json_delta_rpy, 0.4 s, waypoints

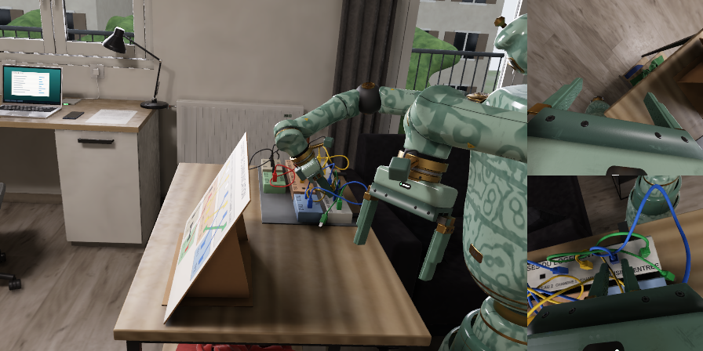R 462 -293 68, -63 1 -77, 2 100 0, 23. L 503 343 237, 20 15 -97, 57 -82 -1, 110. Base. Camera 747 932 582, -7 -93 -36, -100 5 6

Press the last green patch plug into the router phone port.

{"right": {"position": {"x": 17.0, "y": -0.9, "z": 54.7}, "rotation": {"roll": 0.1, "pitch": -4.6, "yaw": 4.8}}, "left": {"position": {"x": -0.1, "y": 0.3, "z": -0.1}}, "base": {"forward": -0.1, "left": 0.0, "turn_left": 0.0}}
